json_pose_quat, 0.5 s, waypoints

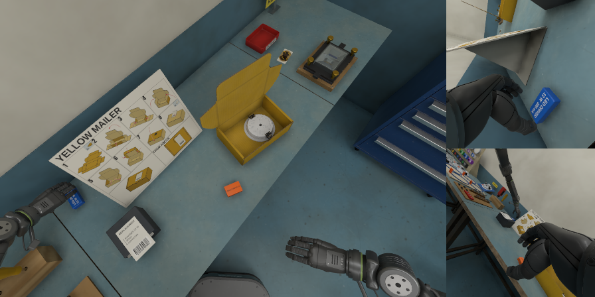R 399 -176 166, 9 43 -90, 19 88 44, 50, tips 12 8 104, 18 70 105, 3 71 105, -10 70 103, -23 73 92. L 536 596 69, 35 35 -87, -71 70 0, 61, tips 13 -2 104, 18 -76 106, 3 -76 105, -10 -77 102, -24 -78 91. Base. Camera 443 12 800, 38 4 -93, 4 -100 -3
{"right": {"position": [0.399, -0.176, 0.166], "rotation": [0.021, 0.102, 0.969, 0.224], "gripper": 0.050, "thumb": [0.012, 0.008, 0.104], "index": [0.018, 0.070, 0.105], "middle": [0.003, 0.071, 0.105], "ring": [-0.010, 0.070, 0.103], "little": [-0.023, 0.073, 0.092]}, "left": {"position": [0.536, 0.596, 0.069], "rotation": [0.237, -0.371, 0.892, 0.099], "gripper": 0.061, "thumb": [0.013, -0.002, 0.104], "index": [0.018, -0.076, 0.106], "middle": [0.003, -0.076, 0.105], "ring": [-0.010, -0.077, 0.102], "little": [-0.024, -0.078, 0.091]}, "base": [0.000, 0.000, 0.000]}

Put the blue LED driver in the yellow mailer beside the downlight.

{"right": {"gripper": 0.049, "ring": [-0.010, 0.071, 0.103]}, "left": {"position": [0.537, 0.594, 0.012], "rotation": [0.237, -0.387, 0.885, 0.102], "gripper": 0.062, "middle": [0.003, -0.077, 0.105], "little": [-0.024, -0.079, 0.091]}}
